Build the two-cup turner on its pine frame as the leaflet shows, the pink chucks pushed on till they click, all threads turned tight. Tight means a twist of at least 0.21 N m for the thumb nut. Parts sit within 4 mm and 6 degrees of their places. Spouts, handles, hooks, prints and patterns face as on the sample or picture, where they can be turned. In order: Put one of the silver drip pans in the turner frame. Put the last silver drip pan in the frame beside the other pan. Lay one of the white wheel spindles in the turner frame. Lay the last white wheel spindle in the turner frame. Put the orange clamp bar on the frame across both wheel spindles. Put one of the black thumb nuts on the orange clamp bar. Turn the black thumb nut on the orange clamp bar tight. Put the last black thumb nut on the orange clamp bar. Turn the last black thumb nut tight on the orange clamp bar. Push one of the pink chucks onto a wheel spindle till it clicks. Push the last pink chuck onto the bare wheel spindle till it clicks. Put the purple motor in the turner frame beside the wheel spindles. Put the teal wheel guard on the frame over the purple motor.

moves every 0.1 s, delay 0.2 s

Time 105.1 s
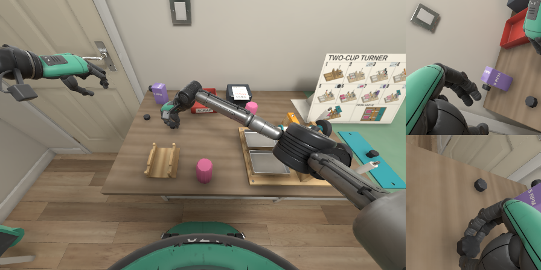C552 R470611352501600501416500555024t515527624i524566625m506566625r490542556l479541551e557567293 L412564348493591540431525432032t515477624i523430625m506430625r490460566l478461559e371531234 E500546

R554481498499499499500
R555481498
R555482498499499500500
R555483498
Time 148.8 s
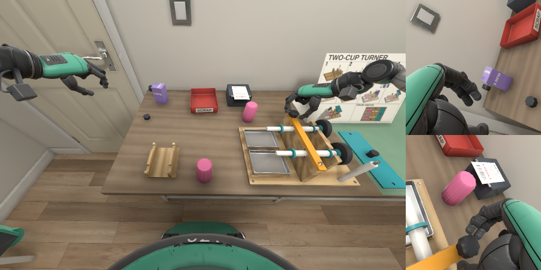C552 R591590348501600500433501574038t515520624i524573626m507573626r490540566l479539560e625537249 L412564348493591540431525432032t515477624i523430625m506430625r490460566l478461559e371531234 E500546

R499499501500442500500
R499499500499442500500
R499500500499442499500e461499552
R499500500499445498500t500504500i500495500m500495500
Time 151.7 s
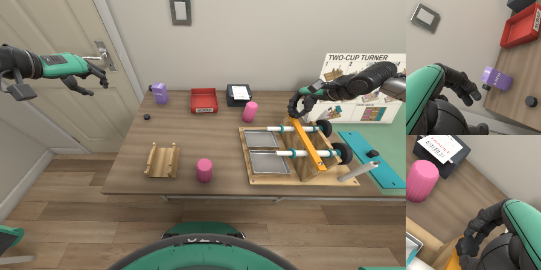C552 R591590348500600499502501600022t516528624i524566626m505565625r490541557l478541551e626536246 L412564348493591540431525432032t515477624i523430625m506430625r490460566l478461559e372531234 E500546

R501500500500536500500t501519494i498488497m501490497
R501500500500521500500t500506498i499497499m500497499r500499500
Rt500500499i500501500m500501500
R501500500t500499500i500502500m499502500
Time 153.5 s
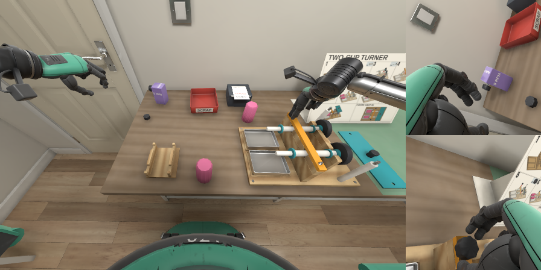C552 R591590348500600500558500582038t515520624i524573626m506573625r490540564l479539558e623537255 L412564348493591540431525432032t515477624i523430625m506430625r490460566l478461559e371531234 E500546

R501500499501460500500
R501499499500453500500
R501499499500452500500
R501499501501453501500
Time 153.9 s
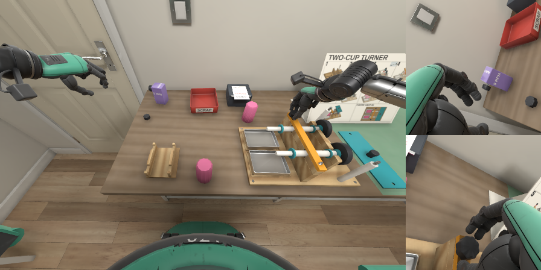C552 R591590348500600500526500597038t515520624i524574626m506573625r490540566l479539559e625536249 L412564348493591540431525432032t515477624i523430625m506430625r490460566l478461559e371531234 E500546

R500499501501453501500
R500499501501453501500
R500500500501453500500
R501499501501450500500e489505530
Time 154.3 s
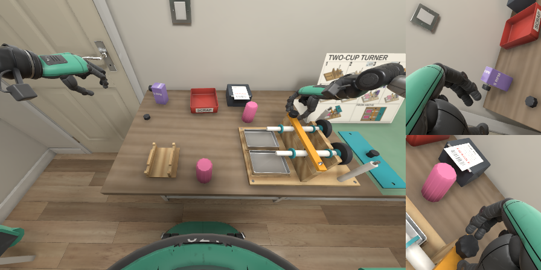C552 R591590348500600499460501592038t515520624i524574626m506573625r490540566l479539559e626536247 L412564348493591540431525432032t515477624i523430625m506430625r490460566l478461559e371531234 E500546

R500499501501446500500
R499498501501443500500
R499501500500442500500
R499500501500442499500
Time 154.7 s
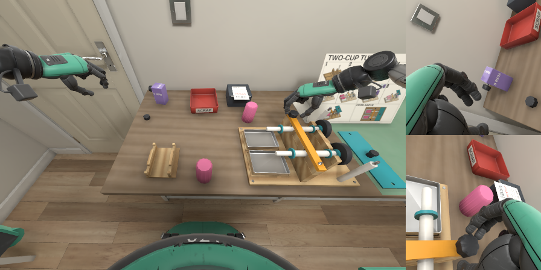C552 R591590348500600500410500544038t515520624i524574626m506573625r490540566l479539559e622539258 L412564348493591540431525432032t515477624i523430625m506430625r490460566l478461559e371531234 E500546

R499500501500442499500t500501500i500497500m500498500e457496551
R499499500500449499500t500505500i500493500m500495500
R499498500500459499500
R500499499500474498500i500493500m500495500
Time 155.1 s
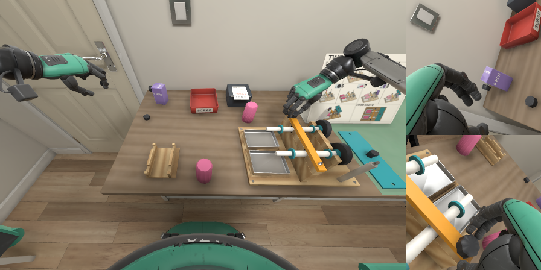C552 R590590348499600500407499464037t515520624i524573626m506573625r490540566l479539559e607540279 L412564348493591540431525432032t515477624i523430625m506430625r490460566l478461559e371531234 E500546

Rt500504500i500498500m500495500
Rt500504500m500495500
Ri500499499m500495500
Rt500503499i499494499m500498499
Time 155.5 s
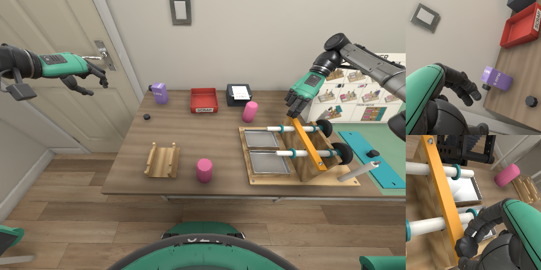C552 R590590348499600500428500431027t515525624i524568626m506567626r490540566l479539559e599539287 L412564348493591540431525432032t515477624i523430625m506430625r490460566l478461559e372530234 E500546

Rt501514496i499488497m500493496r500500498l500500498
R501500500500501500500t502524492i498483495m500488494r500500497
R501500500500511500500t503528490i498482494m500486494l501500497
R502500500500525500500i497482494r500500497
R502500500500540500500t504528490m499486495r500500497l501501498
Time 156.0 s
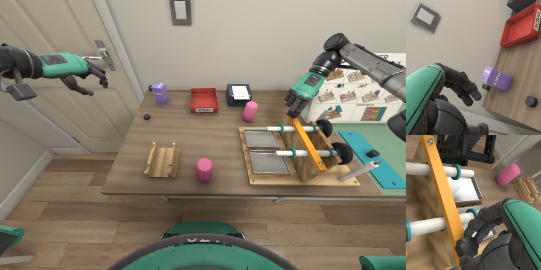C552 R590590348499600500427500432022t515528624i524566626m506565625r490540564l478539558e599539287 L412564348493591540431525432032t515477624i523430625m506430625r490460566l478461559e372530234 E500546

R502500500500551501500t506527490m499486494l501501498e540502459
R502500499499557501500r500500497l500500498
R502500499499559501500i497482494l500500498
R502500499500559501500
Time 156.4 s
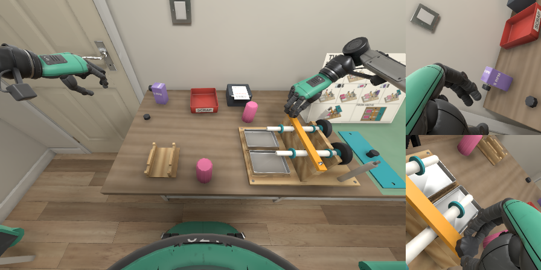C552 R590590348500600500401500483021t514529624i524566626m506564625r490540561l479540555e609540277 L412564348493591540431525432032t515477624i523430625m506430625r490460566l478461559e371531234 E500546

R502500499500558501500r500501498l500501498
R501500499500555501500
R501500499500551501500
R500500499501548501500r499501499l500501498
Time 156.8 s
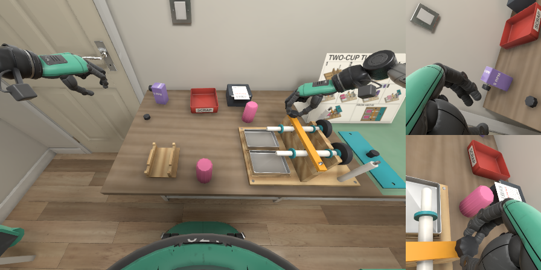C552 R591590348500600499420500560021t514529624i525566626m506564625r491541558l479541553e623539256 L412564348493591540431525432032t515477624i523430625m506430625r490460566l478461559e371531234 E500546

R500500499500546501500
R500501499500546500500
R500501499499548500500t508527489r500501499
R500500500500551500500e496501514
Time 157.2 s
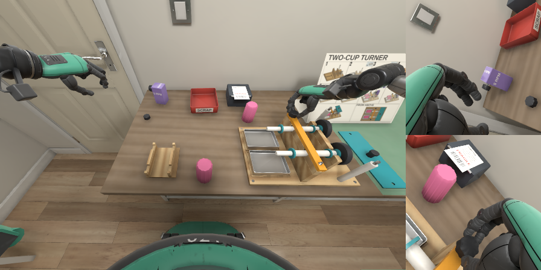C552 R591590348499600500475500597021t512529624i525565626m506564625r490542557l478542551e626536246 L412564348493591540431525432032t515477624i523430625m506430625r490460566l478461559e371531234 E500546

R500500500500549500500
R500500500500542500500t509527491m499487495r500501499
R501500500500529500500t504513497i498492498m500494498
R501500500500514500500t501500500i500501500m500499500r500499500
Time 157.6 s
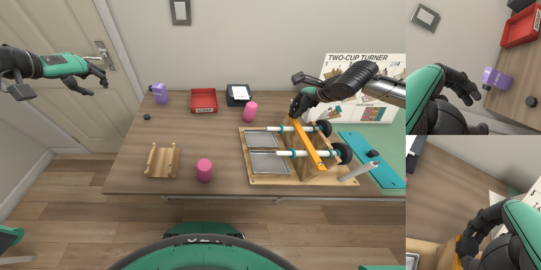C552 R590590348499600501541500591021t512529623i525565626m506564625r490542556l478542551e625537250 L412564348493591540431525432032t515477624i523430625m506430625r490460566l478461559e371531234 E500546

Rt502499500i500502500m500501500r500499501
Rt503499500i500503500m500502500
R500500500t502499500i500503500m500503500
Rt502498500i500504500m500504500
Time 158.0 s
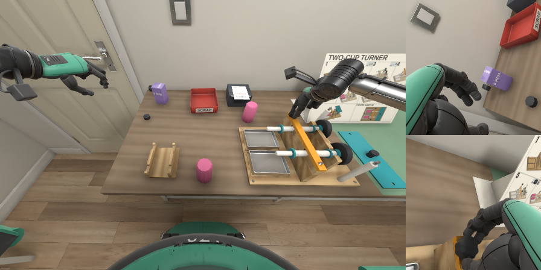C552 R591590348499600501557500582024t510526624i525566626m506565625r490542556l478542551e623538254 L412564348493591540431525432032t515477624i523430625m506430625r490460566l478461559e371531234 E500546

Rt503493500i499507500m500507500r500499504l500500503
Rt504493500l500499503
Rt503495500l501498506
Rt501499501i499501500r500499505l500499503
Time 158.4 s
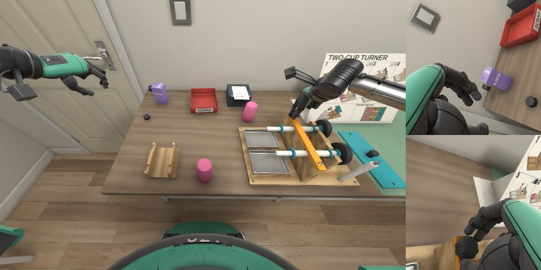C552 R591590348499600501557500582034t513522624i525572626m506571625r490541558l478542552e623538254 L412564348493591540431525432032t515477624i523430625m506430625r490460566l478461559e371531234 E500546

Rt500501501l501498503
Rr500500504l500499503
Ri500499500r500500502
Rr500500502
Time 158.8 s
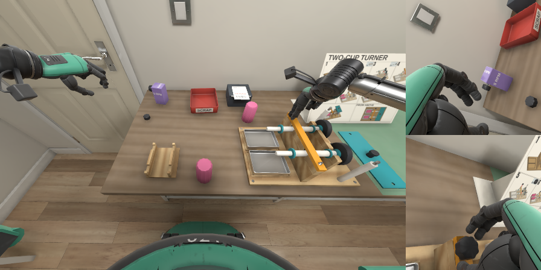C552 R591590348499600501557500582039t515519625i524574626m506573625r490540564l479539557e623538255 L412564348493591540431525432032t515477624i523430625m506430625r490460566l478461559e371531234 E500546

Rl500500501
R500500500500492500500
R500500500500479500500
R500500499500465500500
R500499499501456500500
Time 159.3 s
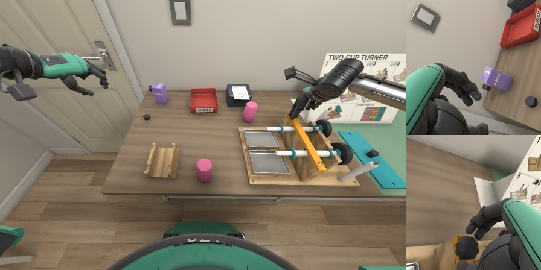C552 R591590348499600501554500584038t515520625i524573626m506573625r490540566l478539559e623538254 L412564348493591540431525432032t515477624i523430625m506430625r490460566l478461559e371531234 E500546

R501499500501452500500
R501499500501453500500
R501499501502455500500
R501499501502455500500
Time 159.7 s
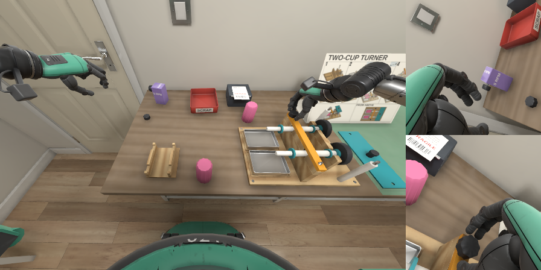C552 R591590348499600500500500600038t515520625i524573626m506573625r490540566l478539559e626536246 L412564348493591540431525432032t515477624i523430625m506430625r490460566l478461559e371531234 E500546

R500499501501454500500e496501515
R500500500501452499500
R500499501501448499500
R499500501501444500500
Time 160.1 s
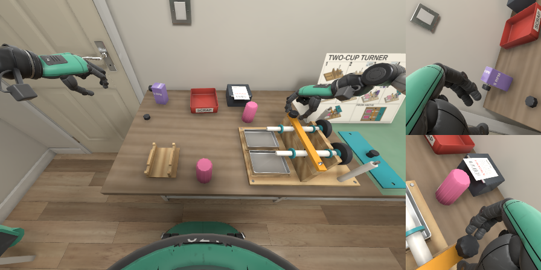C552 R591590348500600500440500580038t515520625i524573626m506573625r490540566l478539559e625537249 L412564348493591540431525432032t515477624i523430625m506430625r490460566l478461559e371531234 E500546

R499499501501442500500
R499500500501442499500
R499499500500442498500e461499552
R499499500500445498500t500505500i500495500m500497501
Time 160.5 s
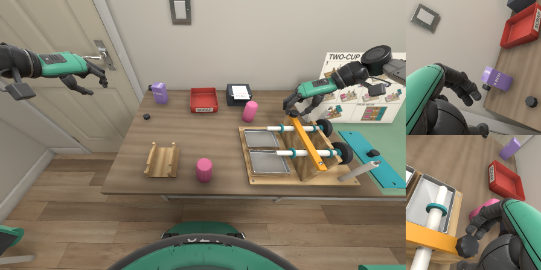C552 R591590348499600502401499516038t515520625i524573626m506573625r490540566l478539559e618540264 L412564348493591540431525432032t515477624i523430625m506430625r490460566l478461559e371530234 E500546

R499499500500453498500t500506500i500494500m500496501
R499500499500465498500t500506500i500494500m500495500
R500500499500481499500t500506500m500494500
R501500500499493499500t500505500i500499500m500494500
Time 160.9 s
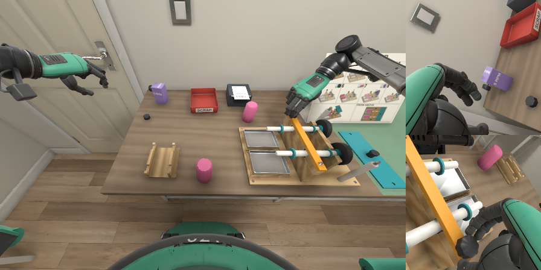C552 R590590348498600502417499444032t515523625i524570626m506571626r490540566l478539559e603539283 L412564348493591540431525432032t515477624i523430625m506430625r490460566l478461559e371531234 E500546

Rt500500499m500494500
Rt501508498i499494499m500496498
Rt502519494i499488497m500491496r500500497l501501498
R501500500t503529490i498484495m500487494
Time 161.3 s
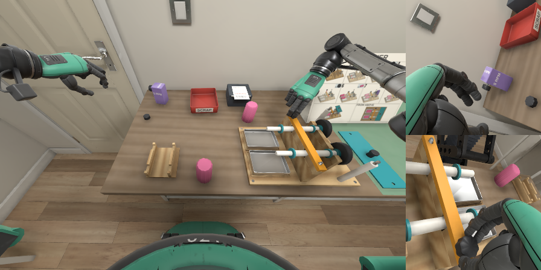C552 R590590348498600501428500431026t515526625i524569626m506567627r490540566l478539559e599539287 L412564348493591540431525432032t515477624i523430625m506430625r490460566l478461559e371531234 E500546

R501500500500504500500t503529489i498484495m500486494l501501497
R501500499500516500500t502529489r500500497
R501500499500531500500m499485493r500500497l500500498
R502500500500545500500t504529489i497484495l500500498e535502466
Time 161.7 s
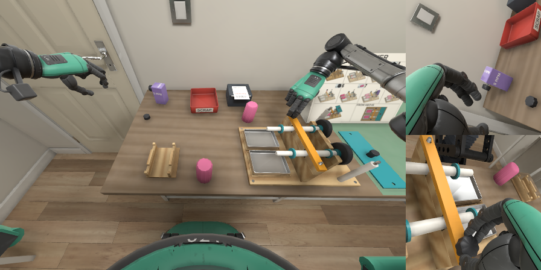C552 R590590348499600501425500434022t515529624i524566626m507566625r490540563l479540557e599539286 L412564348493591540431525432032t515477624i523430625m506430625r490460566l478461559e371530234 E500546

R501500500500553501500t508529490r500500497l500500498
R501500500500557501500
R501499500500554502500t514527490r500501497l500501498
R501499501500541502500t517527490m499485494l500501498
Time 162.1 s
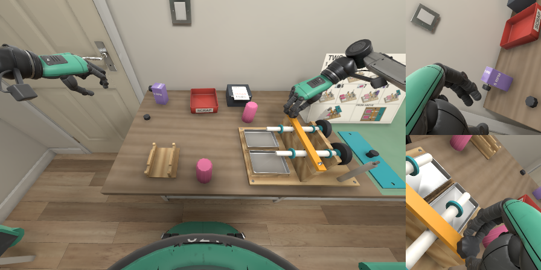C552 R590591348500600500400500491019t506531623i525565625m506566625r491540560l479540554e612540274 L412564348493591540431525432032t515477624i523430625m506430625r490460566l478461559e371531234 E500546

R500500501500481499500t520526490m499484493l500501498
Rt523527490m499483493r499501498l500501498
R499500501500482500500t522526490i496485495
Rt517529488m500488495r499501499
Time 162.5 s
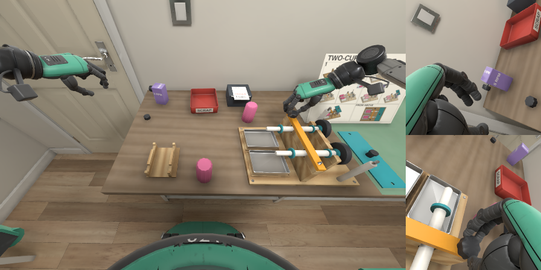C552 R590590348500600500400500506019t507530623i525564625m506565625r491541558l478541552e618541265 L412564348493591540431525432032t515477624i523430625m506430625r490460566l478461559e371531235 E500546

hold
Rt509515496i498492498m500493498
Rt501500500i501500500m500499500
Rt500499500i500501500m500500499
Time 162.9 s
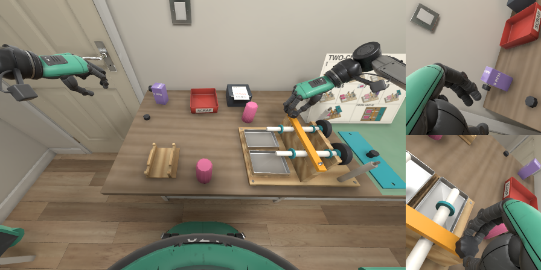C552 R590590348500600500400500503020t510530624i524565626m506565625r490542556l478542551e615541269 L412564348493591540431525432032t515477624i523430625m506430625r490460566l478461559e371531234 E500546

Rt501498500i500502500m500501499
Rt502498500i500502500m500502499
Rt502498500i500503500m500502500
Rt503491500i500507500m500509500r500500503l500499503
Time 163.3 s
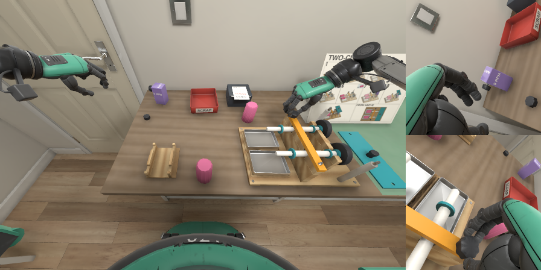C552 R590590348500600500400500504025t509527624i525567626m506567625r490542556l478542551e616541268 L412564348493591540431525432032t515477624i523430625m506430625r490460566l478461559e371531234 E500546

Rt504492500i499506499m500510500r500499504
R500500500t504494500m500508500r500499508l501498506
Ri499502500m500501501l500499503
R500498500t502500500l500500503
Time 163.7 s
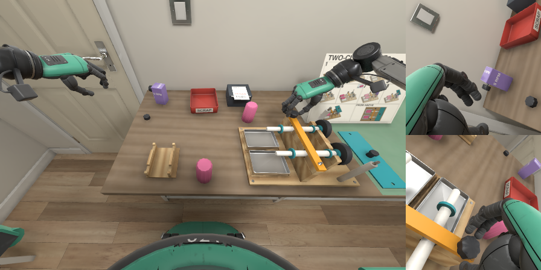C552 R590591348500600500400500504040t513519624i525573625m506575625r490541559l478541554e616541268 L412564348493591540431525432032t515477624i523430625m506430625r490460566l478461559e371531234 E500546

R500493500r500500502l500500502
R500486500m500499500r500500502
R500479500e501490500
R500478500l501500501
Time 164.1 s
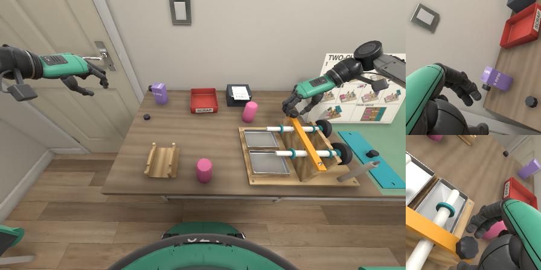C552 R590589348500600500400500504041t515519624i524575626m506575626r490540565l478540558e616541268 L412564348493591540431525432032t515477624i523430625m506430625r490460566l478461559e371531234 E500546

R500482499
R500489499
Rl500499501
hold
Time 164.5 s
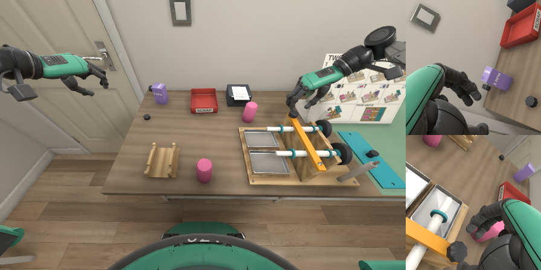C552 R590581348500600500400500504041t515519624i524575626m506575626r490540566l479540559e616538269 L412564348493591540431525432032t515477624i523430625m506430625r490460566l478461559e371531234 E500546

hold
R500498500501503500500 L502496504499500500500t500507500i500493500m500493500
R500495500503506501500 L505494509497499499500
R500491500506510502500 L511505518494498498500
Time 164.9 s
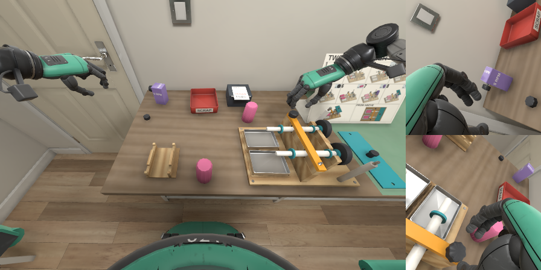C552 R590581348500600500400500504041t515519624i524575626m506575626r490540566l478539559e616538268 L412564348493591540431525432032t515477624i523430625m506430625r490460566l478461559e371531234 E500546

R500489499508514502500 L515521526492498498500
R500487499508516502500 L517535530491498498500
R499486499508516502500 L516542528490497498500
R498486499509515503500 L514547526489497498500
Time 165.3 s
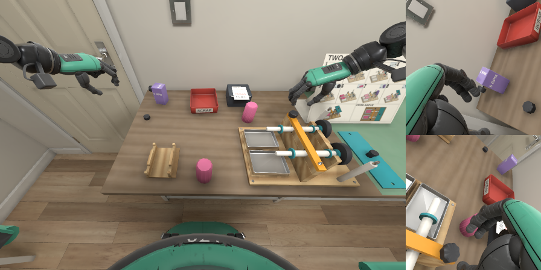C552 R590577348499600509402497520041t515519624i524575626m506575626r490540566l478539559e620537262 L417569356495595531433520428045t515483624i523423625m507423625r490460566l478461559e374542245 E500546

R499487498509515503500 L513549524489497498500
R499487499509516502500 L513550522489498498500
R499487499509516502500 L512549521490497498500
R499487499509516503500 L510547519491497498500
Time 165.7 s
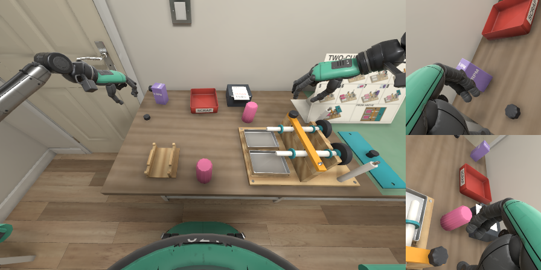C552 R590571348499598521409491540041t515519624i524575626m506575626r490540566l478539559e625535251 L423589366497599516437510423046t515484624i523423625m507423625r490460566l478461559e383554261 E500546

R499487499508516503500 L508543517492498498500
R498487499508516502500 L506532511494498499500
R498489499508515502500 L503521506496499499500
R498493499507512502500 L501509503
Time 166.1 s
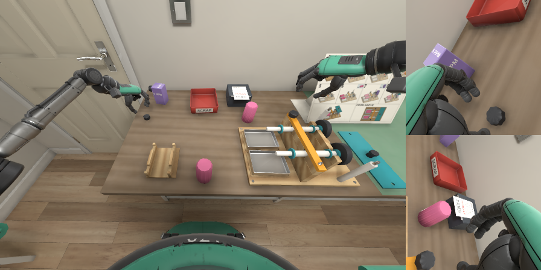C552 R589566348503594533421482559041t515519624i524575626m506575626r490540566l478539560e627533241 L427607373500600502439502421046t515484624i523423625m507423625r490460566l478461559e393561271 E500546

R498498499505508501500 L499503501
hold
R500500500501501500500
hold
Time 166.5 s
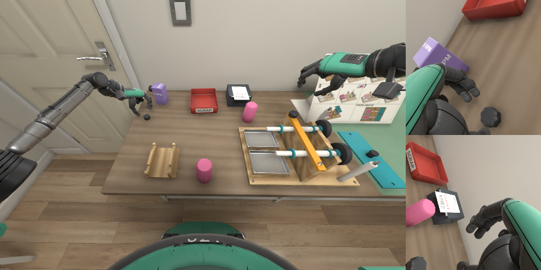C552 R589564349507591540431475568041t515519624i524575626m506575626r490540566l478539560e628532235 L427611374501600500440500420046t515484624i523423625m507423625r490460566l478461559e397563274 E500546

R500500500
L500500499
L500506499
L501512500500500501500t500497500i500502500m500502500
L501517500t500496500i500501500m500501500
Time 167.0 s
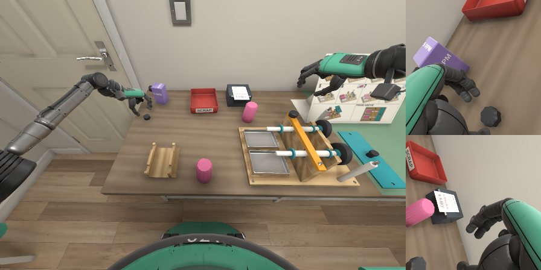C552 R589564349507591540431475568041t515519624i524575626m506575626r490540566l478539560e628531235 L427611374501600500440500420046t515484624i523423625m507423625r490460566l478461559e396563274 E500546

L500518500t501492500i500504500m500503500r500499498l501500499e502502501
L499517499t500499500i500501500m499500500r500499500l501500500
L499512500500500500500t500495500i500503500m500503500r500500499l500500499
L501508499t500503500i501500500m500501500r500500501l500500501
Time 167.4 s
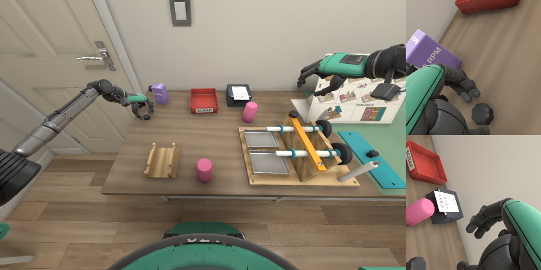C552 R589564349507591540431475568041t515519624i524575626m506575626r490540566l478539560e628531235 L428618374500600500440499420038t515478624i523425625m506425625r490460565l479461559e397565274 E500546

hold
L500500500i500499500
Lt500498500i500502500m500502500
Lt500496500i499505500m500504500
